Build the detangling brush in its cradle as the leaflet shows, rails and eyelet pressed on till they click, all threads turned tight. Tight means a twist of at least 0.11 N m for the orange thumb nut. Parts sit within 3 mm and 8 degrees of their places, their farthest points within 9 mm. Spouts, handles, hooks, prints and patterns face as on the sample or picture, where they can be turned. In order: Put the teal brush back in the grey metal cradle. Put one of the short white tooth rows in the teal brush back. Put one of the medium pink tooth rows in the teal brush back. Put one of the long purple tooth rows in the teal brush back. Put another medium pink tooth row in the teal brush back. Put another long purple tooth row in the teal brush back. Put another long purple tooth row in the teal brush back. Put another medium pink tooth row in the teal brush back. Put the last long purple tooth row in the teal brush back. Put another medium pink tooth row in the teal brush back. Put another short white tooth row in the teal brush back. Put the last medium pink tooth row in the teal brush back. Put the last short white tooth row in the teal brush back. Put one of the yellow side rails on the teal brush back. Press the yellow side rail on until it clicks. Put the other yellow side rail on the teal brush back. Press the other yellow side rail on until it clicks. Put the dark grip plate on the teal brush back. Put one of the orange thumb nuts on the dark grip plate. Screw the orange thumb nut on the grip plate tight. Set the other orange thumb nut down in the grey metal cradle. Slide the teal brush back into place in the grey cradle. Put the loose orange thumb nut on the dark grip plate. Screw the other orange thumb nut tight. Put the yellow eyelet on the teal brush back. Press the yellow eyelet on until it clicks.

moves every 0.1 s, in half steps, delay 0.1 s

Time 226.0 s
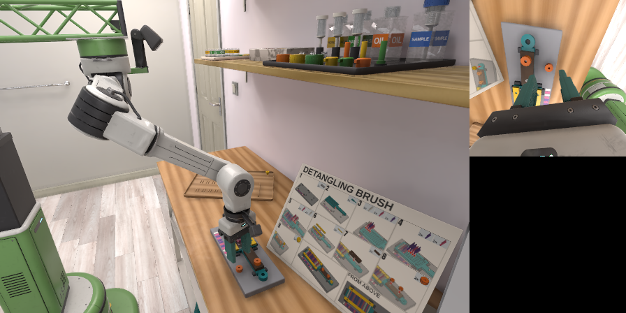C523 R501638396500600500425500434036e431531389

R500530500
R500516500
hold
R500500500
hold
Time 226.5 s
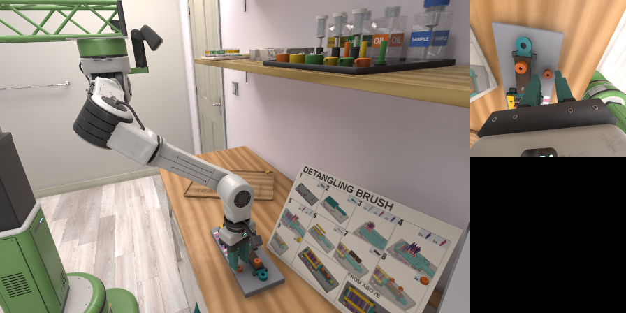C523 R501644396500600500425500434030e431535389

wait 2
R500508500
R500518500
R500522500
R500520500
R500512500
hold
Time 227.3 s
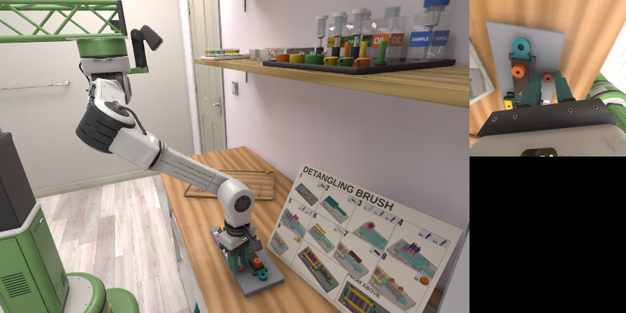C523 R501648396500600500425500434030e432538390

hold
R500500500500500500484
hold
hold
hold
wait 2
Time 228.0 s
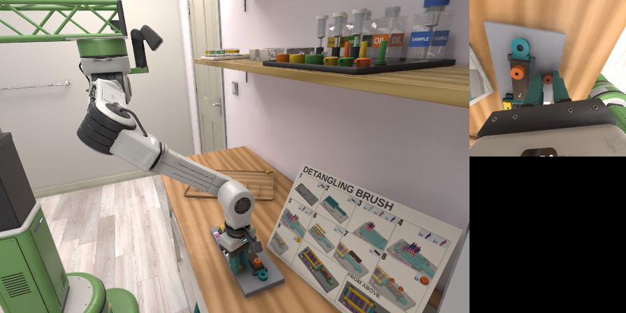C523 R501649396500600500425500434019e432538390

R500498500500500500493
hold
R500496500
R500482500
R501466502500498500500
R508456514500492500500e504462499
R520456532500486500500
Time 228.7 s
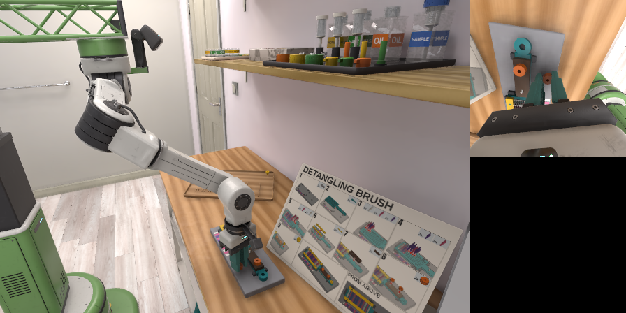C523 R501644396500600500426500433018e432534389

R531470547500480500500
R535488554500478500500
R528498544500482500500
R517500528500488500500
R508504512
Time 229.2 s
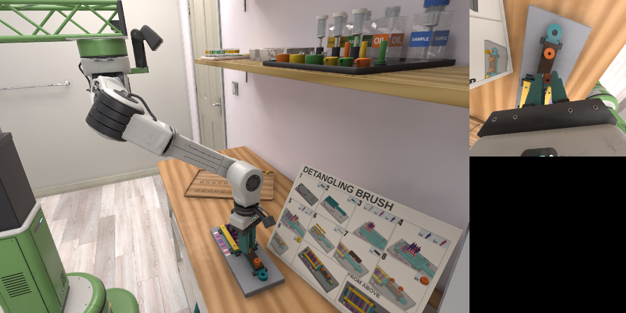C523 R509639407500600500437500422018e439532392

R503508503
R500506500
hold
hold
hold
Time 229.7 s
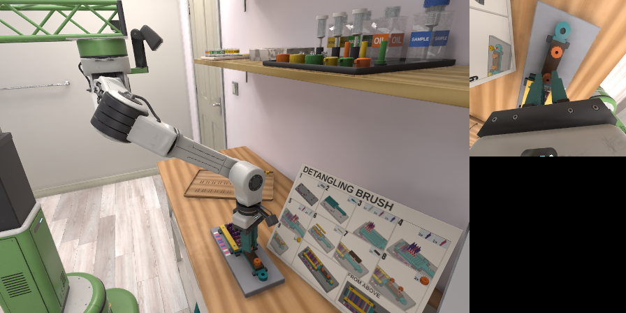C523 R509640408500600500438500421018e439533392

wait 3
R500504500
R502510499
R502512499
R500512500
hold
R500502500
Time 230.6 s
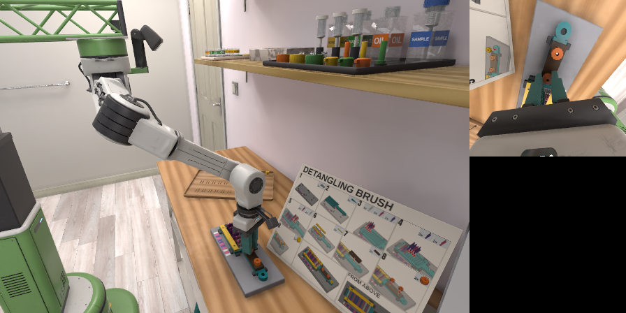C523 R509642408500600500438500421018e440535393

hold
hold
R500500500500544500500e500500500
R500500500500588500500
R500500500500610500500
R500500500500612500500e493514498
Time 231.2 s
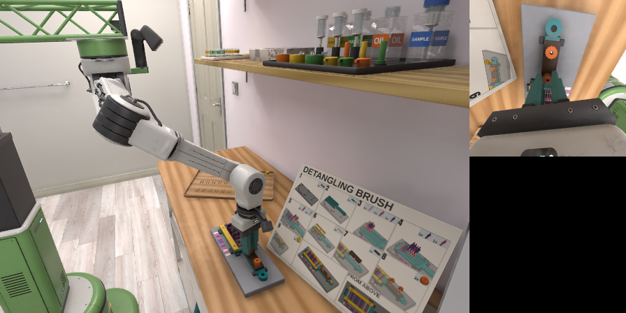C523 R509642408500600500412500452018e439537392

R500500500500612500500
R500500500500612500500e493512498
R500500500500612500500
R500500500500612500500
R500500500500610500500e491516498
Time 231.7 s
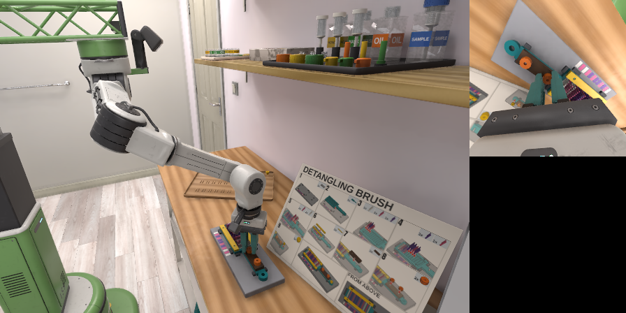C523 R509643408500600500408500539018e437539392

R500500500500612500500
R500500500500612500500e494516500
R500500500499612498500
R500500500499610498500
R500500500500610500500e492520500
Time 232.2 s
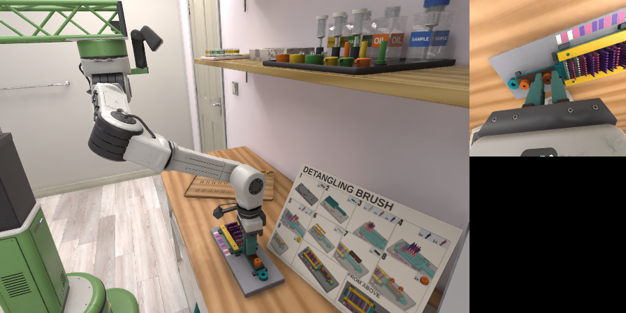C523 R509643408500600500494500600018e434546391

R500500500500612500500
R500500500500612500500
R498500501499612498500e485524500
R500500500500612500500
R500500500502612499500e490524503
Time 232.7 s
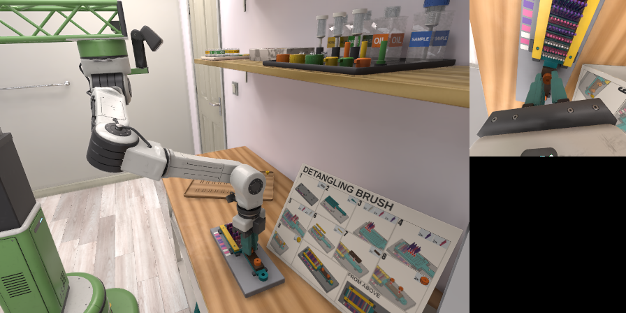C523 R509643408500600500574500567018e432550392

R500500500500612500500
R498500501500610500500
R500500500499610498500e489530505
R500498500499612498500
R500500500500606500510e490528507
